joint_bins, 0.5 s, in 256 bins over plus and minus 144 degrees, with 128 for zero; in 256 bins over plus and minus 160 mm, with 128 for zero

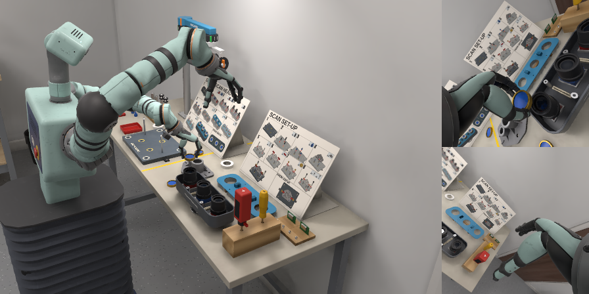R joints 30 131 1 96 152 -87 40, 391 -406 1324, 0 1 -100, 100 0 0, 81, tips 13 -10 103, 18 89 104, 3 90 105. L joints 75 25 -65 106 74 -109 109, 460 -53 971, 0 1 -100, -97 26 0, 37, tips 13 -12 105, 18 -63 106, 3 -62 105. Torso joints 270. Base. Camera -169 -1354 1746, 45 77 -46, 86 -50 1

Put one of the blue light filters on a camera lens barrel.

128 128 128 128 128 128 128 255 128 128 128 128 128 128 128 128 128 126 125 126 126 124 130 128 70 128 128 128 128 128 128 128 128 128 128 128 128 128
